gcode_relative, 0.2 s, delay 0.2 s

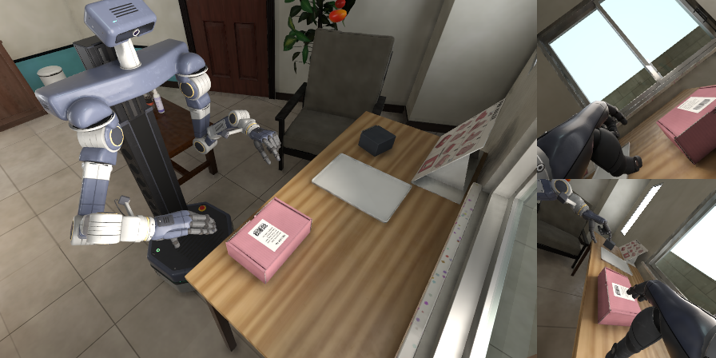R 487 -257 953, 18 29 -94, 49 80 34, 96, tips 15 -13 123, 21 106 124, 4 106 125, -12 107 122, -28 104 102. L 502 143 954, 68 -20 -71, -68 21 -70, 40, tips 15 -9 125, 16 -84 125, 6 -43 74, -10 -40 66, -21 -39 59. Base. Camera 935 -514 1621, -41 59 -70, 83 55 -2

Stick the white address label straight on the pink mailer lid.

M2
